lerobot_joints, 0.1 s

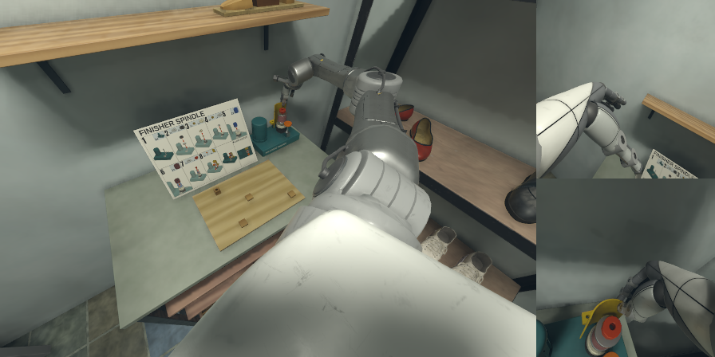R joints 22 83 -25 51 -107 44 -143, 578 -823 191, 18 4 -98, 54 -84 7, 0, tips 17 44 134, 26 58 135, 7 57 135, -11 47 60. L joints 58 50 1 141 -128 96 -72, 505 106 562, 48 -77 -43, -88 -42 -23, 104, tips 9 10 133, 25 -112 135, 6 -113 135, -11 -113 131. Torso joints 822. Base. Head -53 50. Camera 101 -64 675, 38 -51 -77, -80 -60 0
{"right_j1.pos": 21.9, "right_j2.pos": 83.4, "right_j3.pos": -24.6, "right_j4.pos": 51.2, "right_j5.pos": -106.7, "right_j6.pos": 44.1, "right_j7.pos": -142.6, "right_grip.pos": 0, "right_thumb_x.pos": 17.5, "right_thumb_y.pos": 43.9, "right_thumb_z.pos": 133.7, "right_index_x.pos": 26.0, "right_index_y.pos": 57.8, "right_index_z.pos": 135.0, "right_middle_x.pos": 6.6, "right_middle_y.pos": 56.5, "right_middle_z.pos": 135.2, "right_ring_x.pos": -10.7, "right_ring_y.pos": 47.1, "right_ring_z.pos": 60.2, "left_j1.pos": 57.7, "left_j2.pos": 50.1, "left_j3.pos": 0.5, "left_j4.pos": 140.8, "left_j5.pos": -127.8, "left_j6.pos": 96.0, "left_j7.pos": -72.4, "left_grip.pos": 100, "left_thumb_x.pos": 8.8, "left_thumb_y.pos": 9.9, "left_thumb_z.pos": 133.1, "left_index_x.pos": 24.9, "left_index_y.pos": -112.5, "left_index_z.pos": 134.9, "left_middle_x.pos": 6.5, "left_middle_y.pos": -112.5, "left_middle_z.pos": 135.3, "left_ring_x.pos": -11.4, "left_ring_y.pos": -113.3, "left_ring_z.pos": 131.3, "t1.pos": 821.9, "forward.pos": 0.0, "left.pos": 0.0, "turn_left.pos": 0.0, "pan.pos": -52.8, "tilt.pos": 50.4}

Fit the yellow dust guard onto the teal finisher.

{"right_j1.pos": 22.0, "right_j2.pos": 82.8, "right_j3.pos": -25.2, "right_j4.pos": 51.2, "right_j5.pos": -107.9, "right_j6.pos": 43.6, "right_j7.pos": -141.3, "right_grip.pos": 0, "right_thumb_x.pos": 13.5, "right_thumb_y.pos": 58.9, "right_thumb_z.pos": 127.7, "right_index_x.pos": 24.2, "right_index_y.pos": 50.9, "right_index_z.pos": 132.2, "right_middle_x.pos": 5.8, "right_middle_y.pos": 50.3, "right_middle_z.pos": 132.3, "right_ring_x.pos": -10.7, "right_ring_y.pos": 47.2, "right_ring_z.pos": 60.2, "left_j1.pos": 57.7, "left_j2.pos": 50.1, "left_j3.pos": 0.5, "left_j4.pos": 140.8, "left_j5.pos": -127.8, "left_j6.pos": 95.9, "left_j7.pos": -72.4, "left_grip.pos": 100, "left_thumb_x.pos": 8.8, "left_thumb_y.pos": 9.9, "left_thumb_z.pos": 133.1, "left_index_x.pos": 24.9, "left_index_y.pos": -112.5, "left_index_z.pos": 134.8, "left_middle_x.pos": 6.5, "left_middle_y.pos": -112.5, "left_middle_z.pos": 135.3, "left_ring_x.pos": -11.4, "left_ring_y.pos": -113.3, "left_ring_z.pos": 131.3, "t1.pos": 821.9, "forward.pos": 0.0, "left.pos": -0.1, "turn_left.pos": 0.0, "pan.pos": -52.7, "tilt.pos": 50.4}
